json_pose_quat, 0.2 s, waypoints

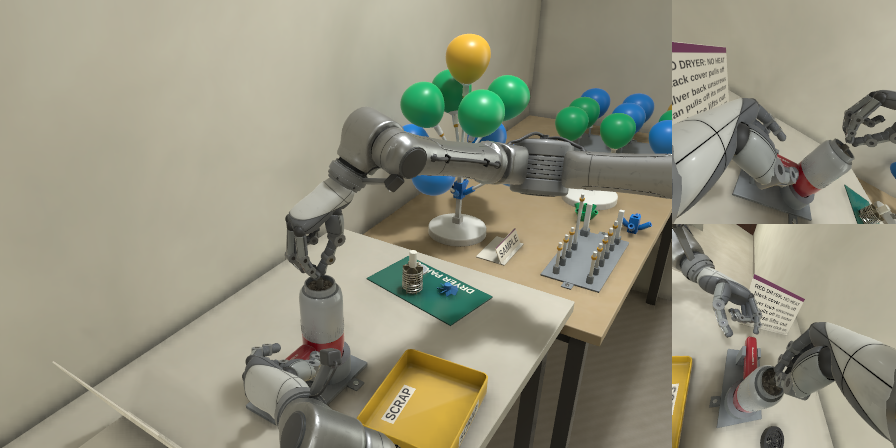R 691 61 218, 0 -1 -100, 51 86 -1, 0, tips 18 47 130, 25 59 134, 6 58 132, -11 44 69. L 644 188 151, 32 -89 -33, -94 -34 0, 30, tips 13 -19 134, 16 -82 135, 7 -47 81, -11 -43 72. Base. Camera 157 702 735, 54 -70 -46, -80 -59 -4
{"right": {"position": [0.691, 0.061, 0.218], "rotation": [0.002, 0.263, 0.965, -0.004], "gripper": 0.000, "thumb": [0.018, 0.047, 0.130], "index": [0.025, 0.059, 0.134], "middle": [0.006, 0.058, 0.132], "ring": [-0.011, 0.044, 0.069]}, "left": {"position": [0.644, 0.188, 0.151], "rotation": [0.332, 0.669, -0.469, 0.472], "gripper": 0.030, "thumb": [0.013, -0.019, 0.134], "index": [0.016, -0.082, 0.135], "middle": [0.007, -0.047, 0.081], "ring": [-0.011, -0.043, 0.072]}, "base": [0.000, 0.000, 0.000]}

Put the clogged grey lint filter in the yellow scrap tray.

{"right": {"position": [0.691, 0.060, 0.214], "rotation": [0.001, 0.262, 0.965, -0.003], "gripper": 0.013, "thumb": [0.016, 0.036, 0.134], "index": [0.025, 0.065, 0.135], "middle": [0.007, 0.065, 0.135], "ring": [-0.011, 0.043, 0.071]}, "left": {"position": [0.644, 0.187, 0.151], "rotation": [0.333, 0.668, -0.469, 0.472], "index": [0.016, -0.083, 0.135]}}
